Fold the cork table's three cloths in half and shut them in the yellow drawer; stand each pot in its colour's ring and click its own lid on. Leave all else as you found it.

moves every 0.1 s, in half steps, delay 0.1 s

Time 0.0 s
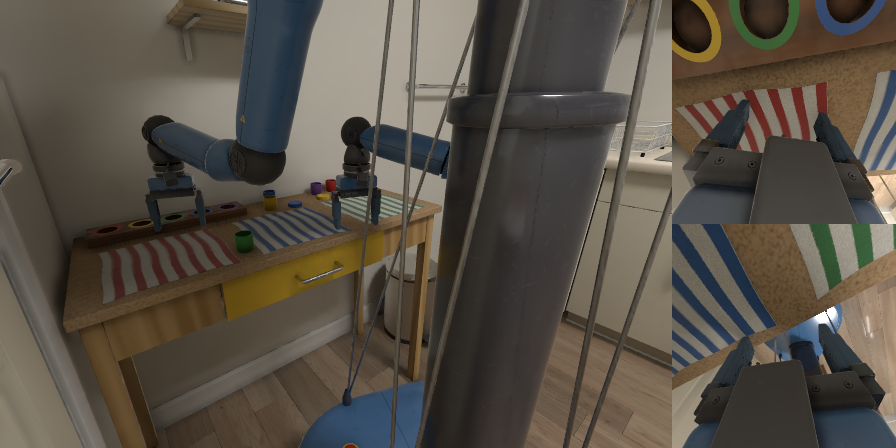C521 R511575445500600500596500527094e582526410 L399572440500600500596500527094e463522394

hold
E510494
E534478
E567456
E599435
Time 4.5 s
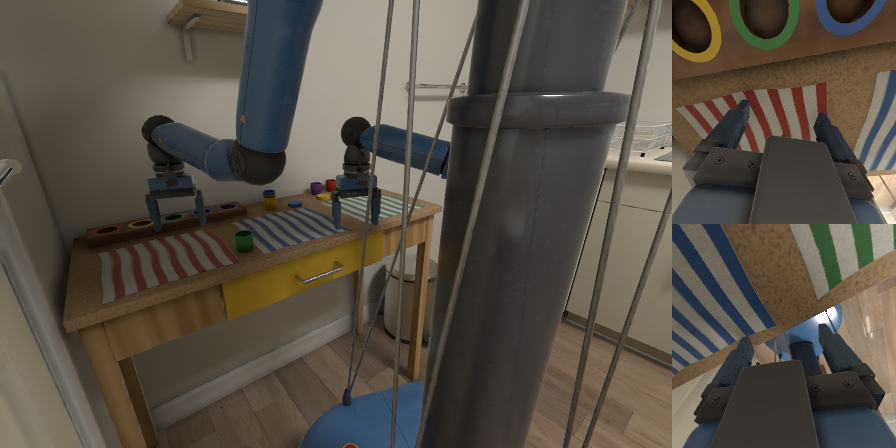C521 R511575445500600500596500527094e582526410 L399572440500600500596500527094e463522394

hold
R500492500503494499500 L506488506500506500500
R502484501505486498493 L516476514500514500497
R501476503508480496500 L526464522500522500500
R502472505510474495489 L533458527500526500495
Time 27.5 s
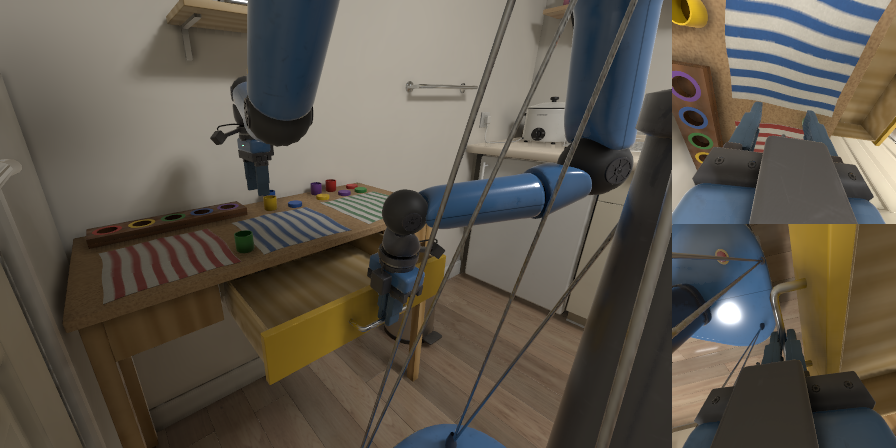C521 R522600380494599511443487581010e603525379 L448552449500600500557500418060e477502375

R500502478493504500500
R500502478490504500500
R499502477490504500500
R500502476490504500500
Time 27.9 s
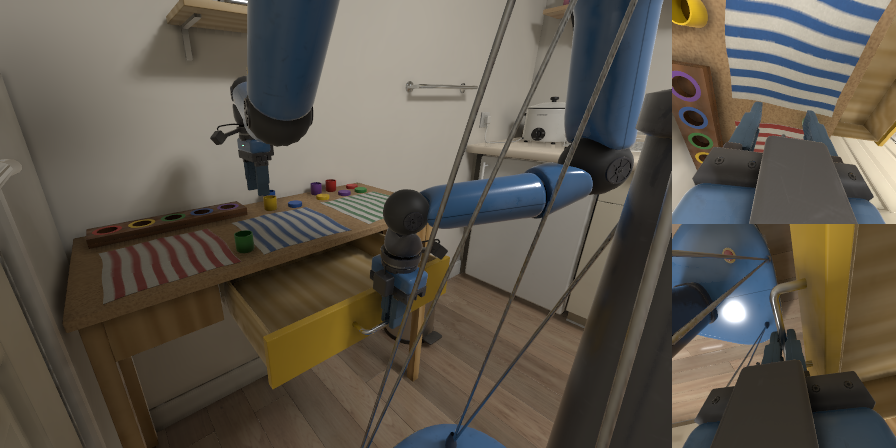C521 R524600378496600508443491581010e604525380 L448552449500600500557500418060e477502375

R500502476
R498502479492504502500
R495502482
hold
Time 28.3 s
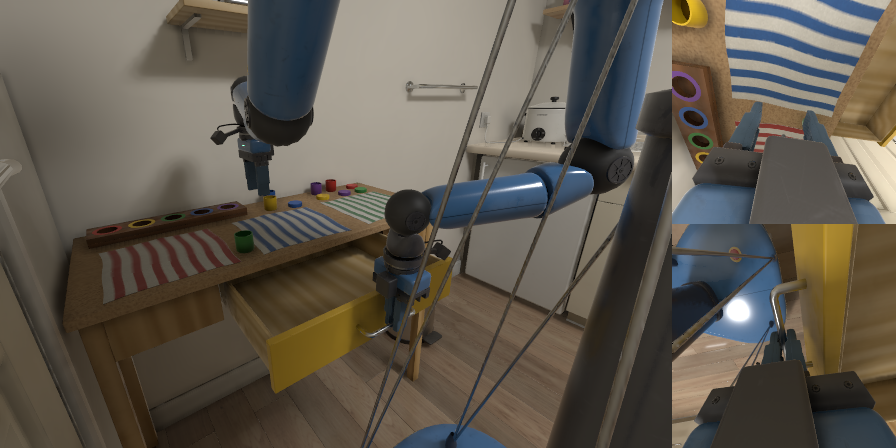C521 R525600376498600506443494582010e604525380 L448552449500600500557500418060e477502375

hold
R499500497500500500500
hold
hold
hold
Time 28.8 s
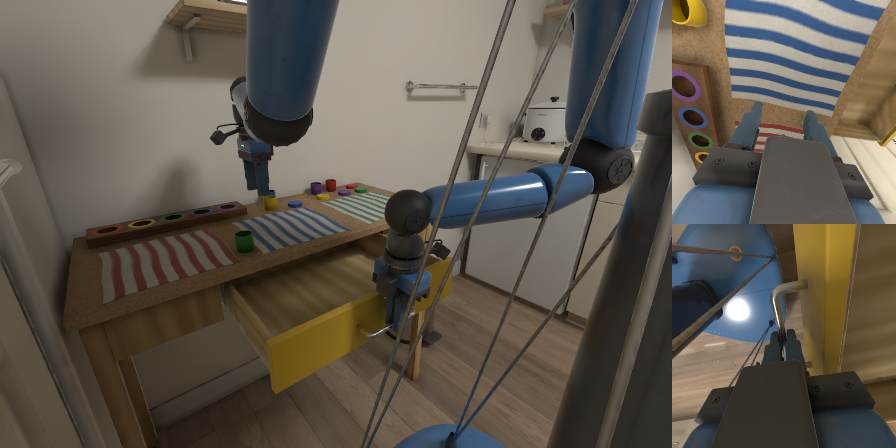C521 R525600376498600506441494581010e604525380 L448552449500600500557500418060e477502374

R500500500500500500500
hold
hold
hold
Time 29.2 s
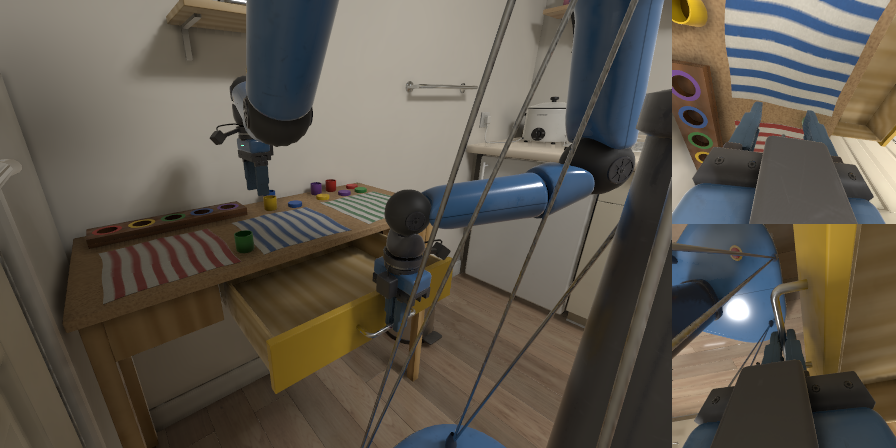C521 R525600376498600506441494581010e604525380 L448552449500600500557500418060e477502374

hold
R500500500500500500514
hold
hold
hold
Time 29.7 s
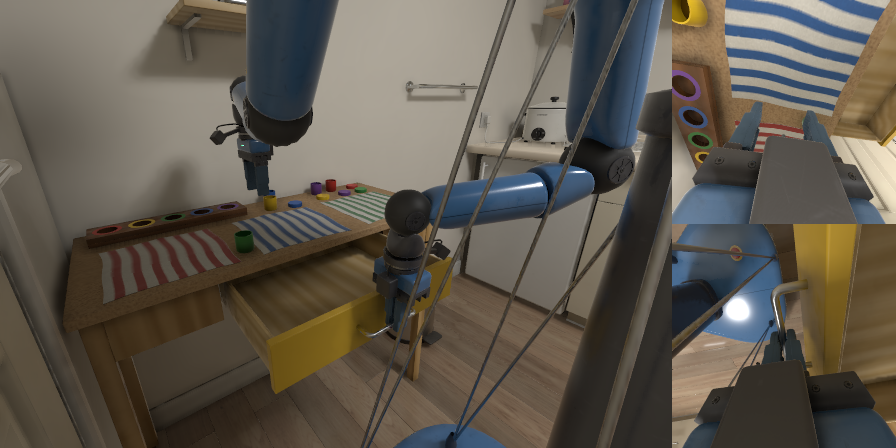C521 R525600376498600506441494581011e604525380 L448552449500600500557500418060e477502375

hold
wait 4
R500500500500502500500
R501500498496506502500
R499500497495506504500
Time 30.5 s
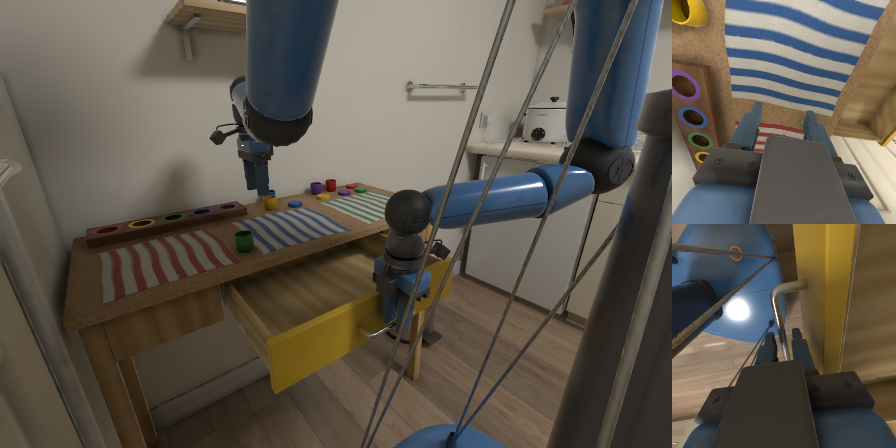C521 R525600376498600506442494581024e604525380 L448552449500600500557500418060e477502375

hold
hold
R496484495 L500502500
R495464489 L500504500
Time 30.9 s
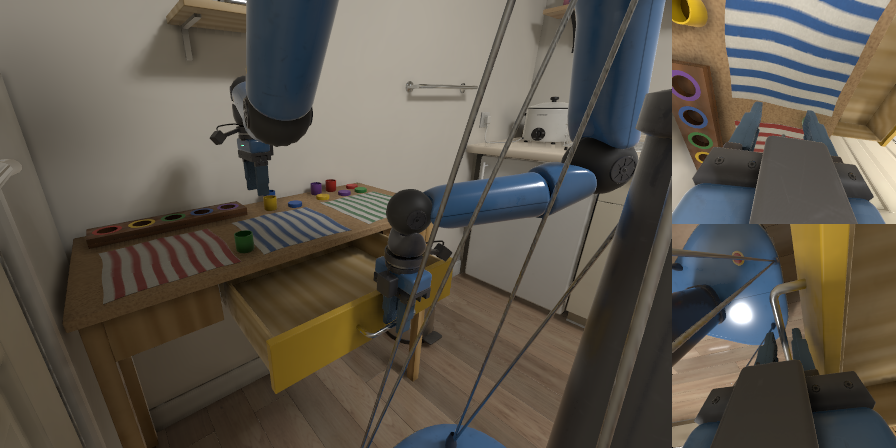C521 R525600375496600504444495583024e605525380 L448552449500600500557500418060e477502375

R496440492 L501508498
R499426502498500499503 L499510497500500500497
R499424516 L499510497
R497428529498500496505 L499510497
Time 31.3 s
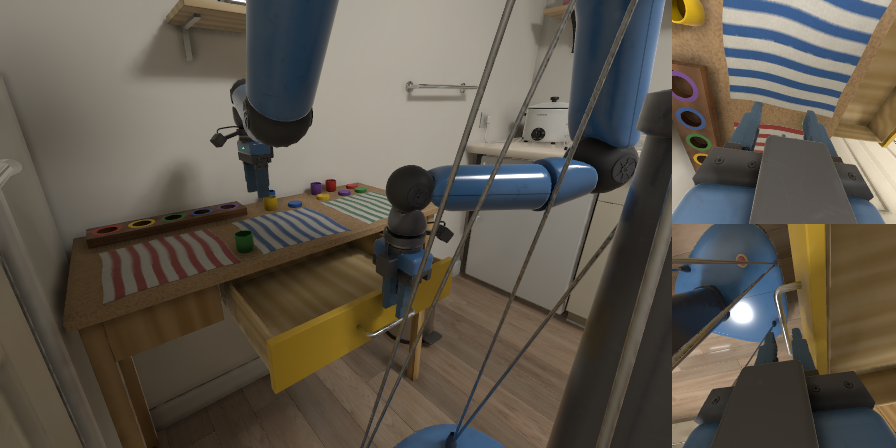C521 R524588374496600504444495583024e606525380 L448554448500600500557500418060e477503374

R495434543496500495500 L499510497
R493442553496500495500 L498510499
R487454561496500495500 L498510499
R479466566498498496504 L499510497
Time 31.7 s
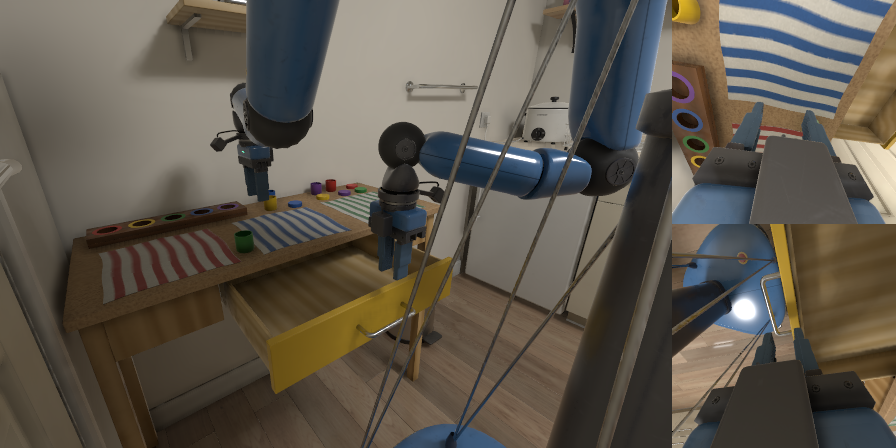C521 R523573383499600501444499583029e603525377 L448556448500600500557500418057e477503374

R473482571 L499512497
R468494575 L499512497
R464498577 L499510497
R462500576502500501504 L498510499500500500497
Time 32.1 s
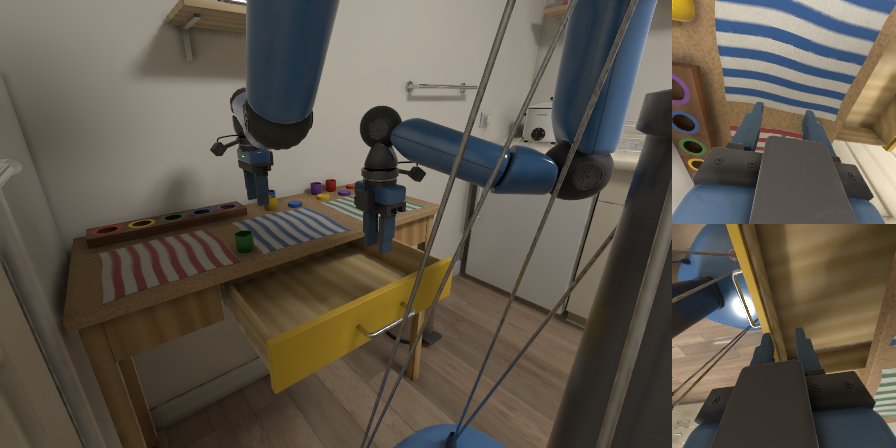C521 R517569399500600499443501582033e592527377 L448558447500600500557500418057e477504373

R462500576 L500510500
R464500577 L501508498
R464500577 L499510497
R462500576500500500505 L499510497
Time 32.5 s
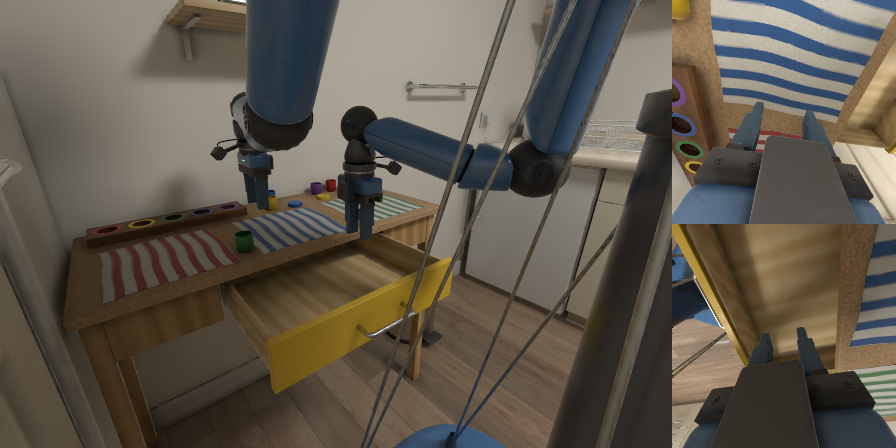C521 R509569416500600499443501582037e580526382 L448561447500600500557500418055e477504373

R462500576 L499510497
R462498576 L498510499
R465498575 L498510499
R465500575503502499504 L501510498500500500497
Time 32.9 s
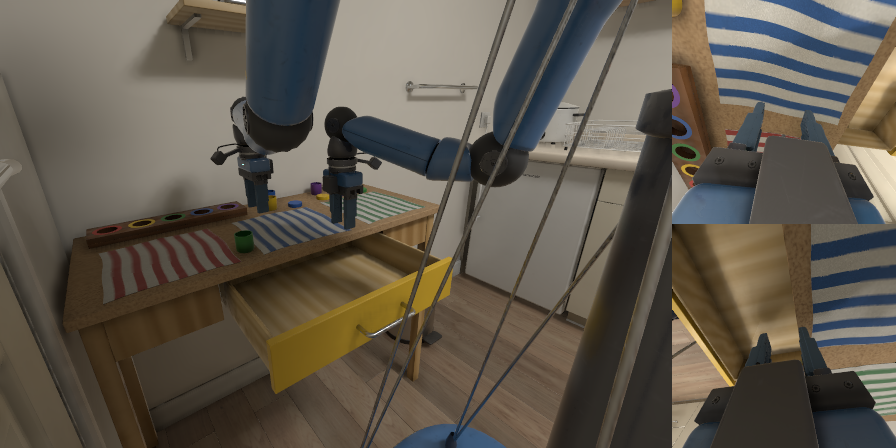C521 R501569433500600499443501582042e567523391 L447563447500600500557500418054e477504373

R465500575 L501510498
R462498576502500501500 L499510497
R462498576 L499510497
R463498574500500500503 L499510497
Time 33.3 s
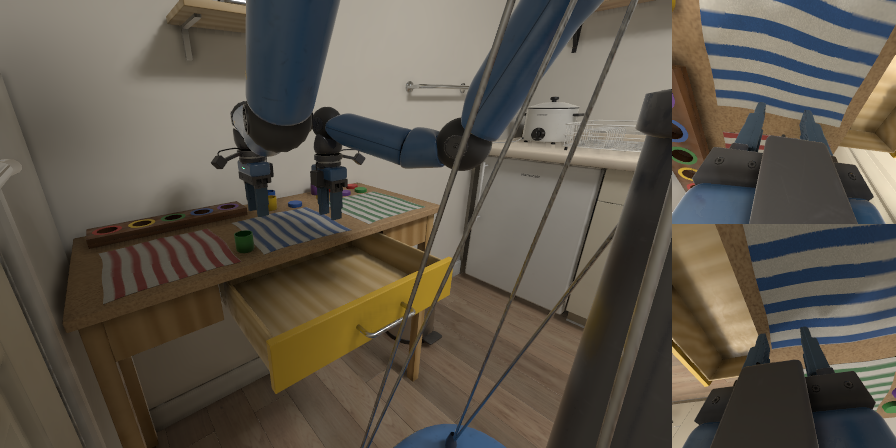C521 R493569450501600500444501583046e556517402 L447566446500600500557500418051e477504372

R467498569 L498508499
R471498563502500501500 L499508497
R477498547 L501506498
R485498533 L501504498
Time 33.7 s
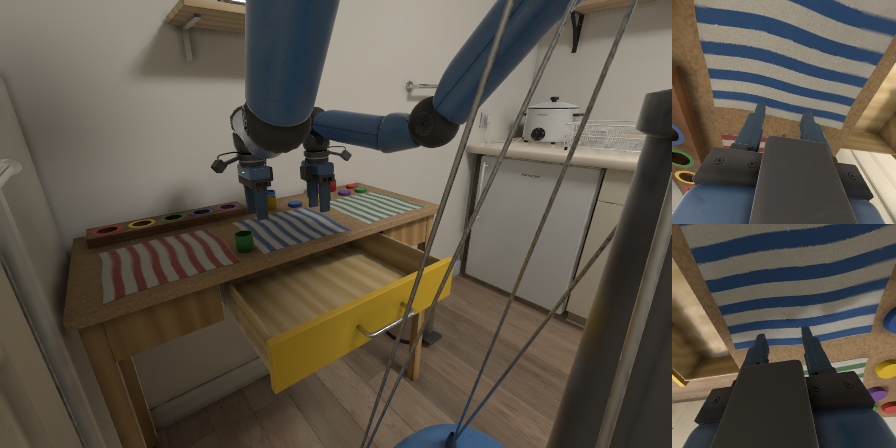C521 R485569466501600499443501582049e546508414 L447568446500600500557500418051e477505372

R491500516
R498500503
hold
hold
